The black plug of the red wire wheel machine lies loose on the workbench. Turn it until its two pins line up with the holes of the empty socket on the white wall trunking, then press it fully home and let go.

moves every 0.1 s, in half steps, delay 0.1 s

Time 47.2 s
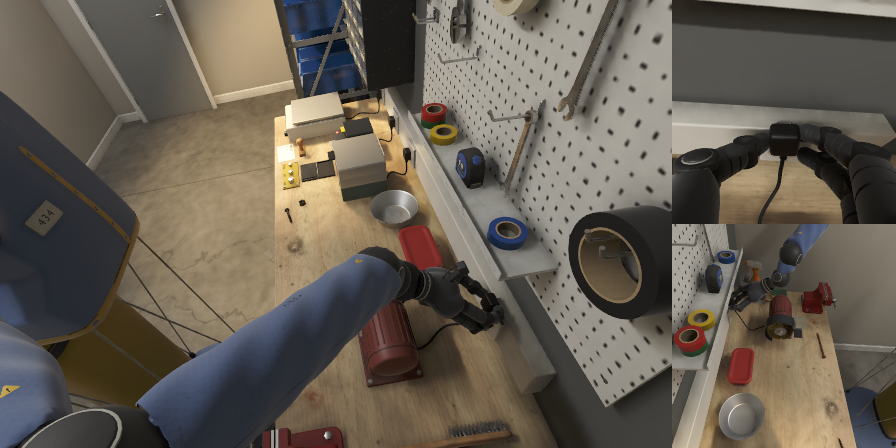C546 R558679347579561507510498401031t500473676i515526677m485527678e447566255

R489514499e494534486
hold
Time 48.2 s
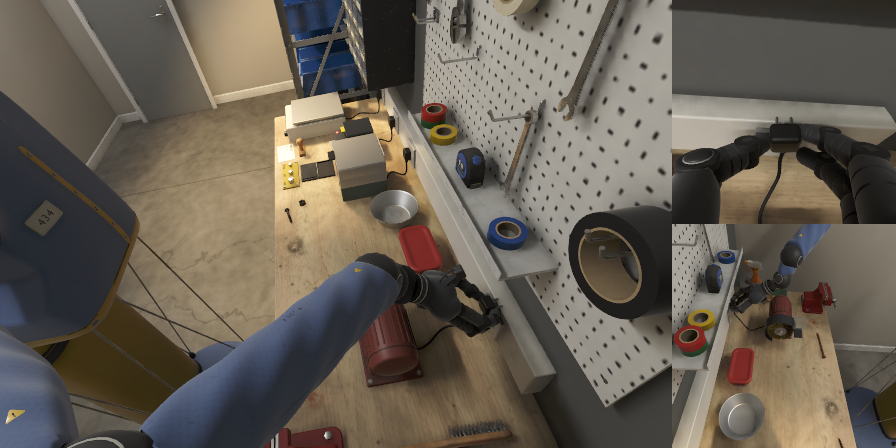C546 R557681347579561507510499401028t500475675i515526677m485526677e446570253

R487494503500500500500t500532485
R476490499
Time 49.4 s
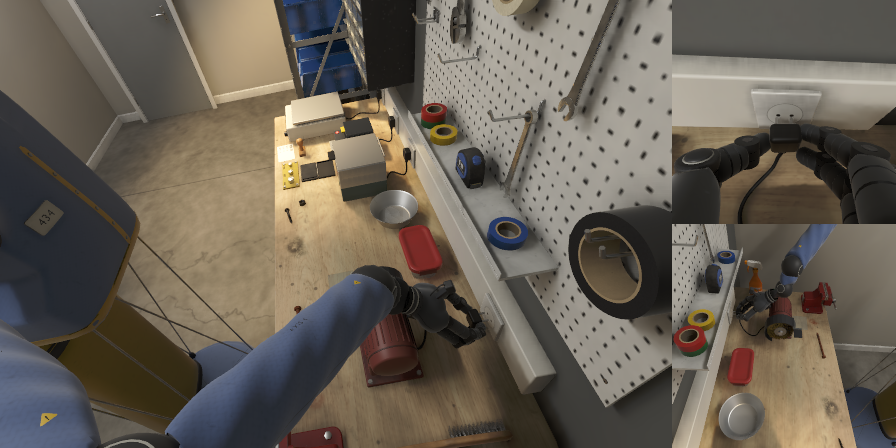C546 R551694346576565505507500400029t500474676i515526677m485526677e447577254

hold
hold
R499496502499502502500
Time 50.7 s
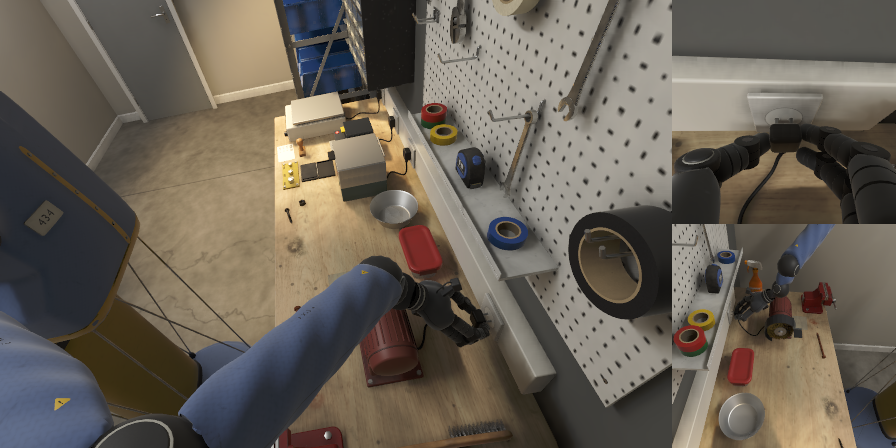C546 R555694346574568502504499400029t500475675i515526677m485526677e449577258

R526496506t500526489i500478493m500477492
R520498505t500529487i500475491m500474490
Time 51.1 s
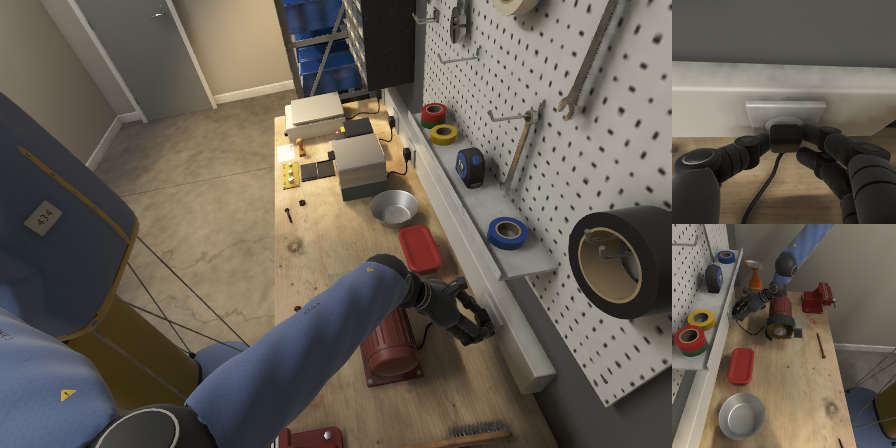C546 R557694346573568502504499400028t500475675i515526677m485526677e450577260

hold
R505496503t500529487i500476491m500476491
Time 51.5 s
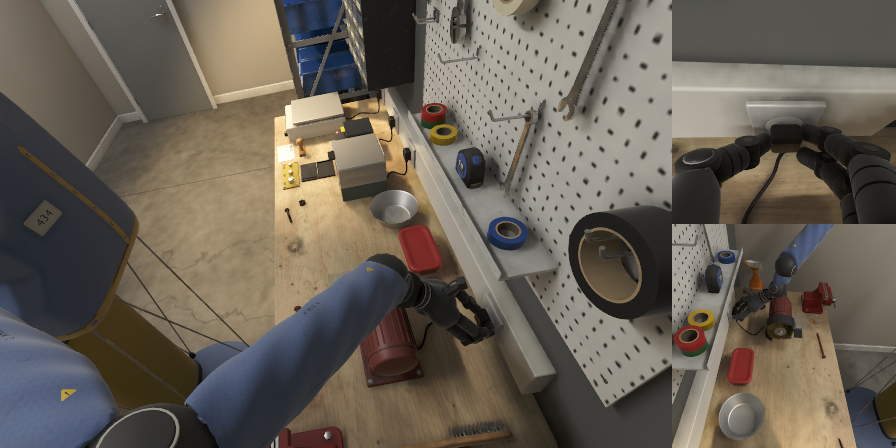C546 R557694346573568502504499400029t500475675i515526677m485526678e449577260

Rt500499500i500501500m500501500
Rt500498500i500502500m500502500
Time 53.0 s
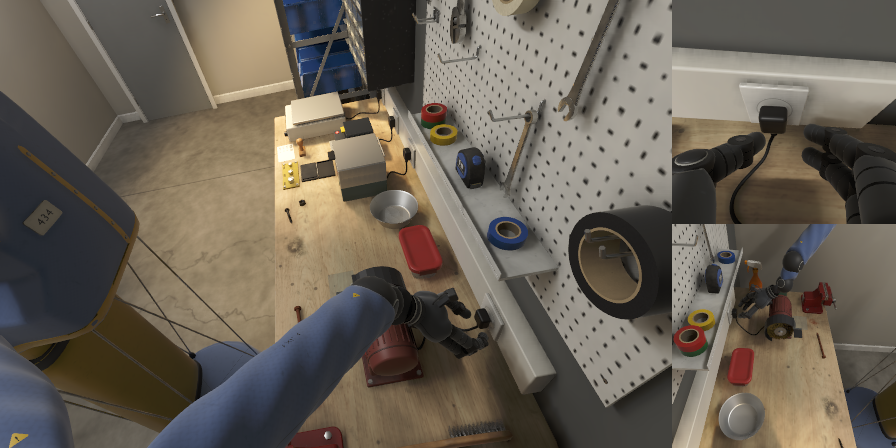C546 R551694339573567509512500401044t500466676i515532678m485533678e443575248

R514496489
R516496499
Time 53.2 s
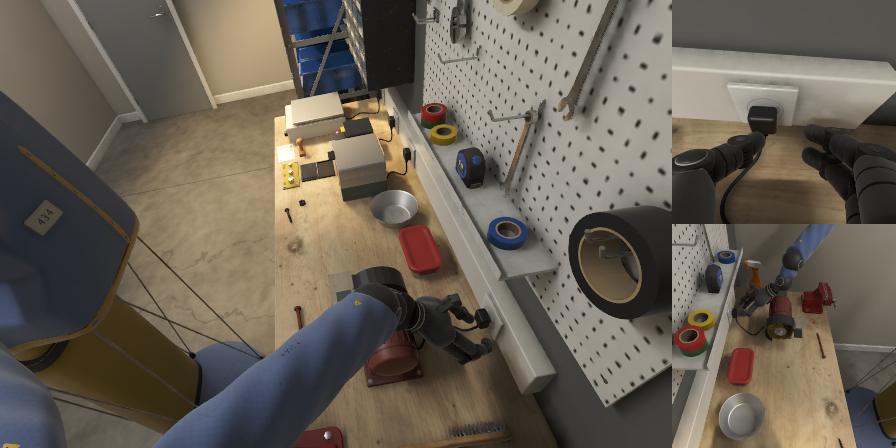C546 R552694337573568509513500401044t500466676i515532678m485533678e443575247

R521494504
R525494504t500499501i500501501
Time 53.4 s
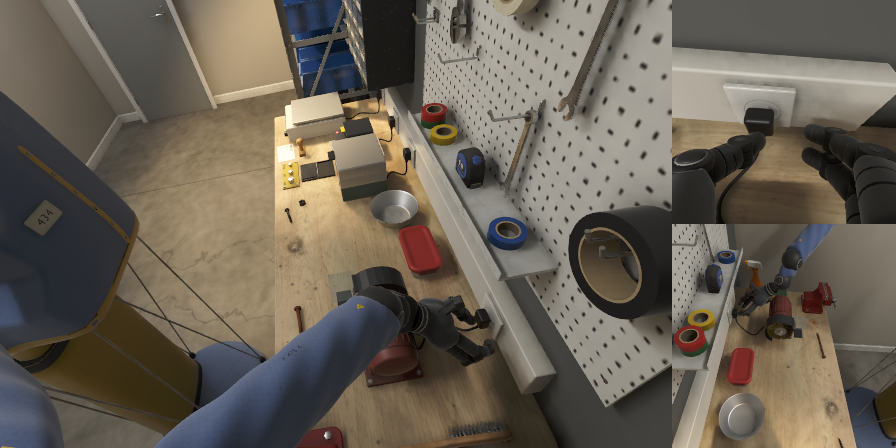C546 R553694337573568510514500401044t500466676i515532678m485533678e443575247

R531494504t500499501
R536494504501506498500
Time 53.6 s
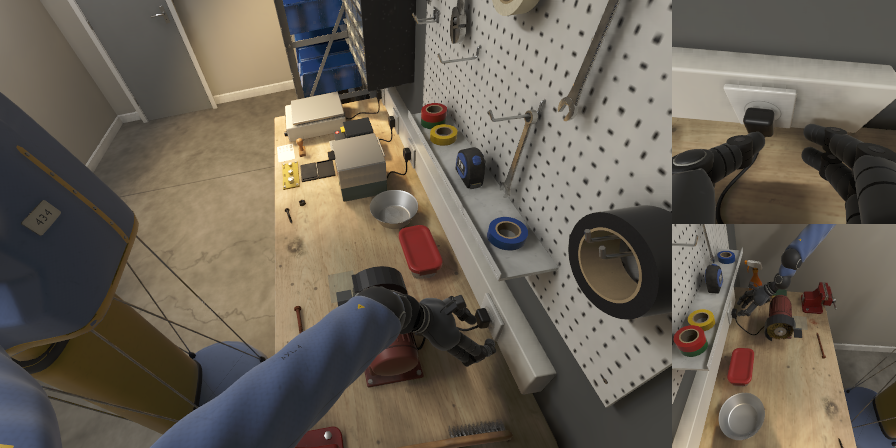C546 R553694337572568511515500401045t500466676i515533678m485533678e443575248

R530496502
hold
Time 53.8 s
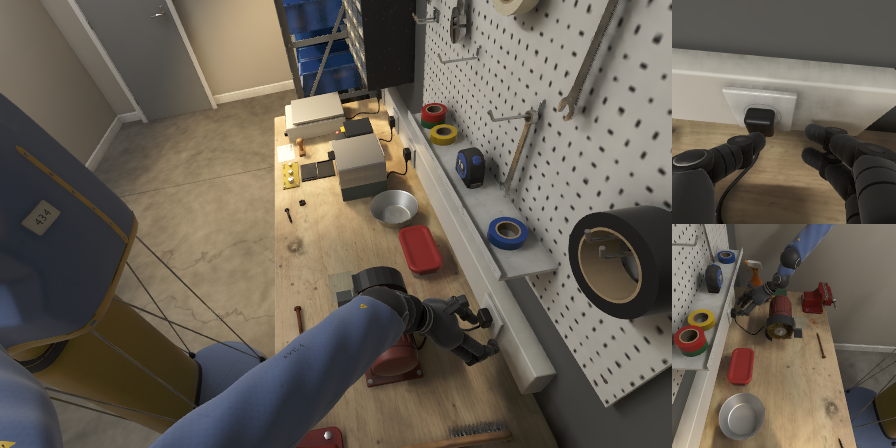C546 R554694338572569512516500401043t500467675i515533678m485533678e443575248

Rt500498502
hold
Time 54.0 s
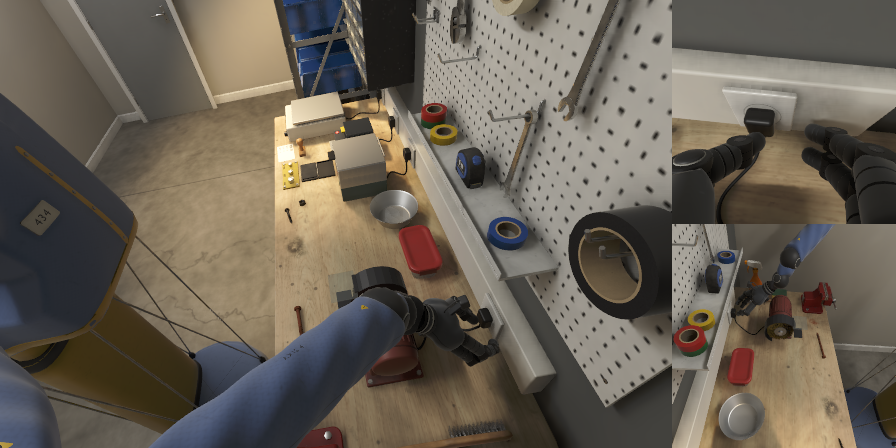C546 R554694337571569512517500401044t500467675i515533678m485533678e443575248

R523494503t500497503
R506494501
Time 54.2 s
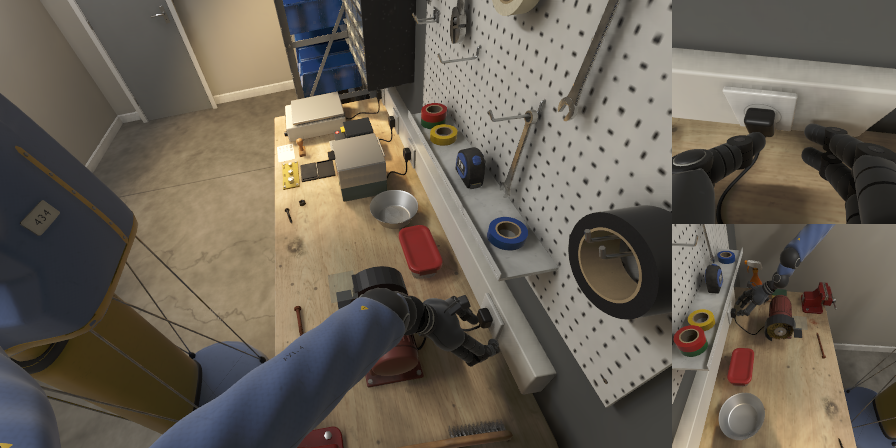C546 R554694337571569513517500401044t500467675i515533678m485533678e443575248

R487490498t500495503i500501500m500502500
R468482497
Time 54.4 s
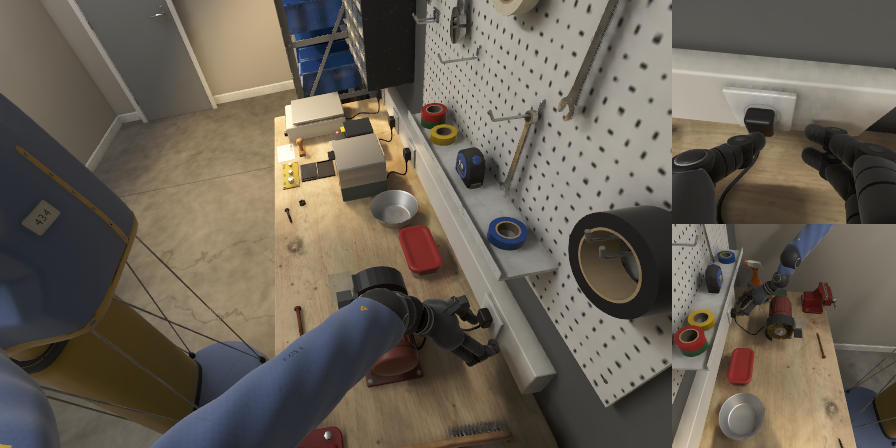C546 R554694337572568512516500401045t500466677i515533678m485533678e442575247

R450466497t500496500i500503500m500503500
R440440495t500497499i500505500m500505500
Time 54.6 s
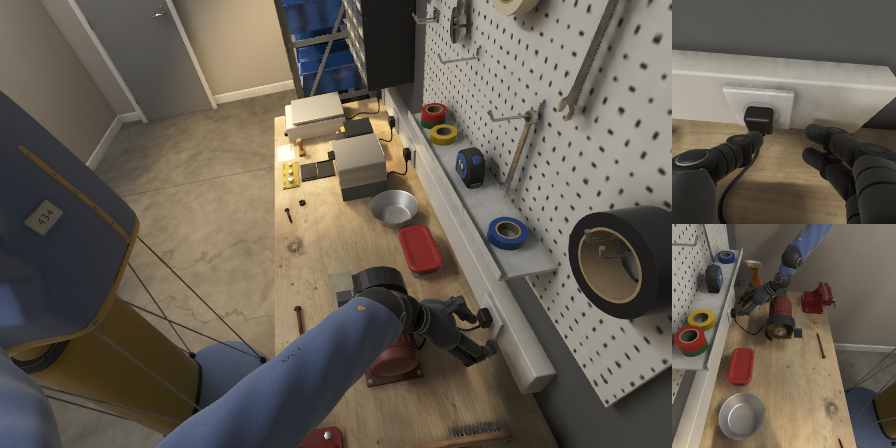C546 R551692337573568510514500401049t500462678i515534678m485534678e441573244

R434422494t500500499i500502500m500502500e473462464
R435418492t500495499i500506500m500507500e470456465
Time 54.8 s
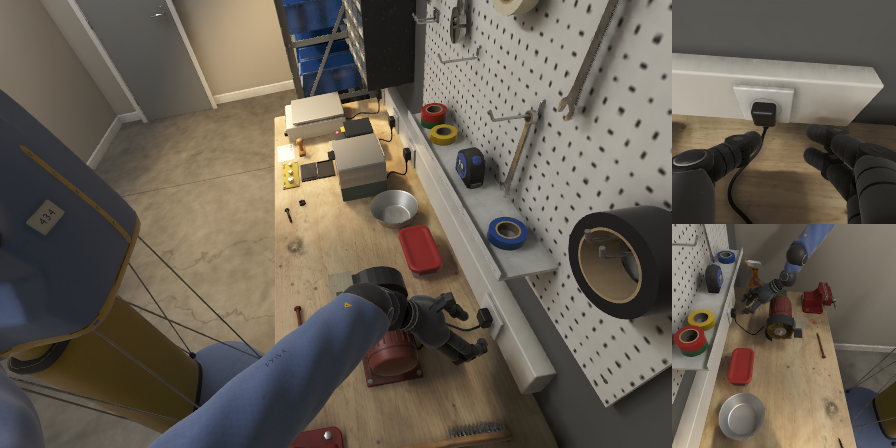C546 R544684336573567510513500401054t500461678i515537678m485537678e437568239

R443424494t500497499i500503500m500503500
R456438498t500494499i500507500m500507500
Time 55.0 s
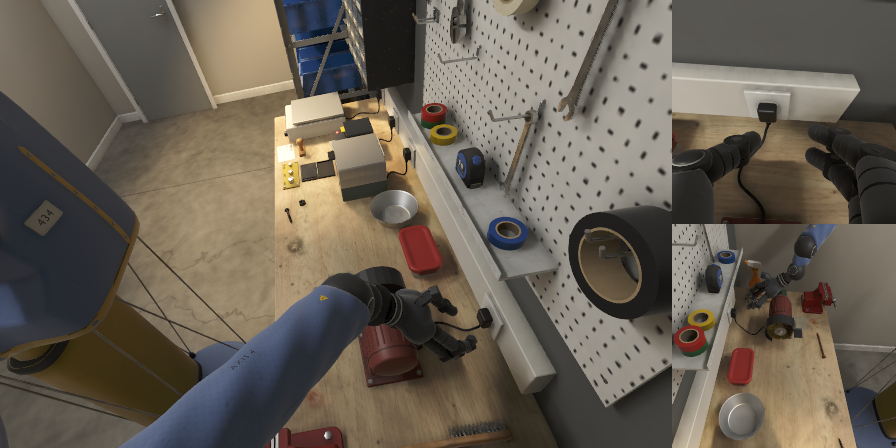C546 R536676335573567510513500401058t500459677i515539678m485539678e433564235

R470458498m500504500
R482476500t500497500
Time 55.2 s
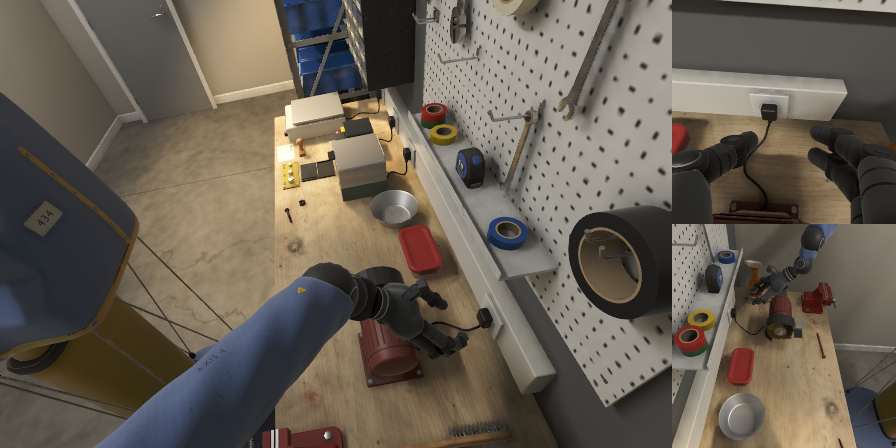C546 R532670335573567510513500401063t500456677i515542678m485542678e431561233

hold
Rm500501500
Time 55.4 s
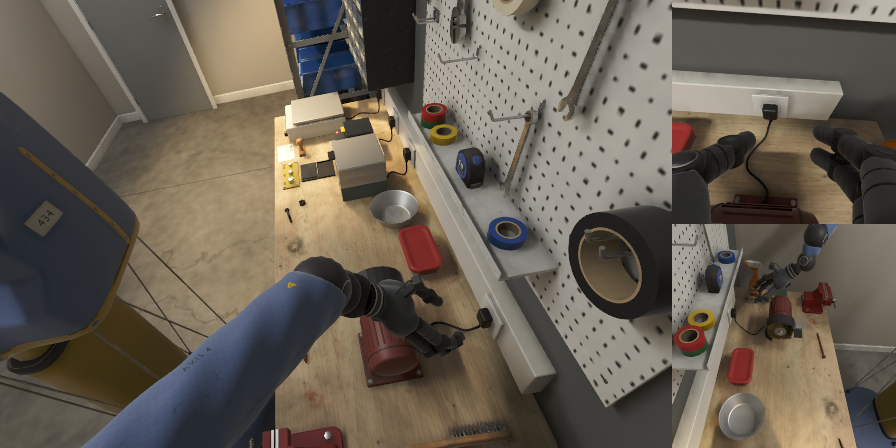C546 R531668334573568510513500401067t500455677i515544678m485544678e431561233

hold
hold
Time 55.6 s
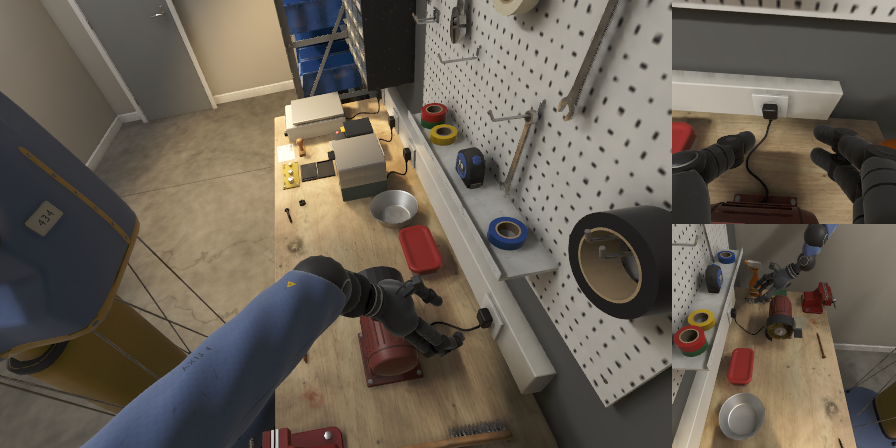C546 R531668334573568509513500401067t500454677i515544678m485544678e431561233

hold
R496496503
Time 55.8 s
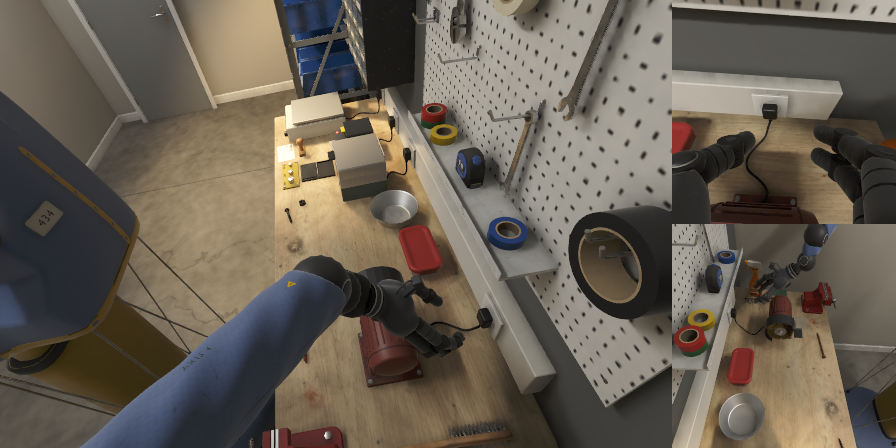C546 R531668334573568509513500401067t500454677i515544678m485544678e431561233

hold
hold
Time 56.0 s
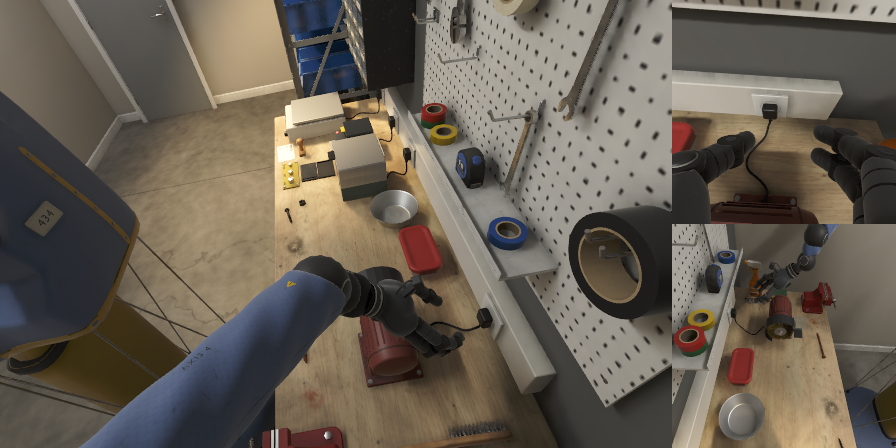C546 R531668334573568509513500401067t500454677i515544678m485544678e431561233

hold
hold
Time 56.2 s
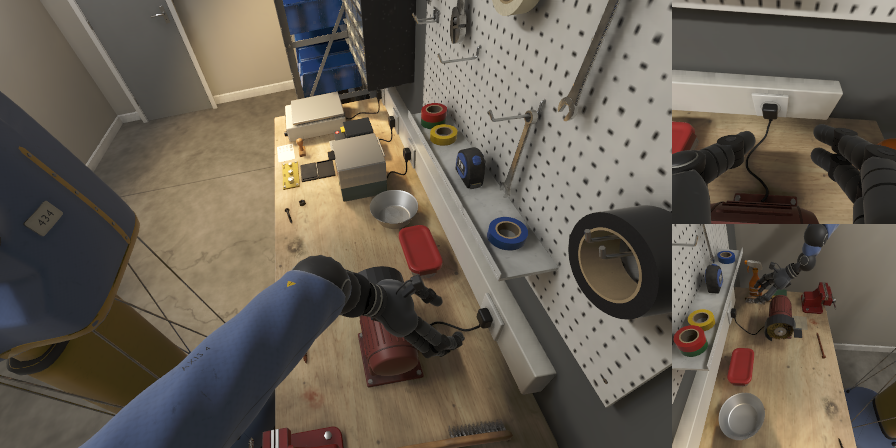C546 R531668334573568509513500401067t500454677i515544678m485544678e431561233

done
